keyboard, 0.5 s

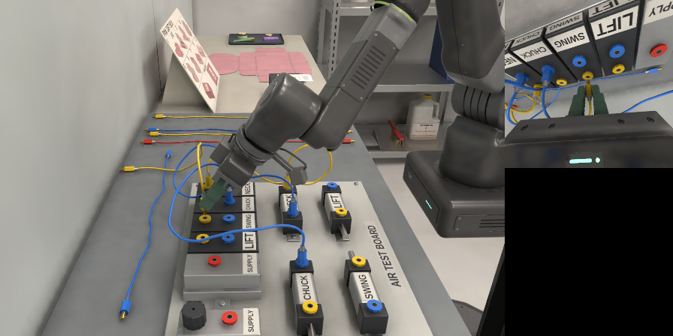R -74 423 686, -56 82 13, -22 0 -98, 12. Base. Camera 524, 0 47 88, 100 0 0

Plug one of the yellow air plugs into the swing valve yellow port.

> d1 f21 x12
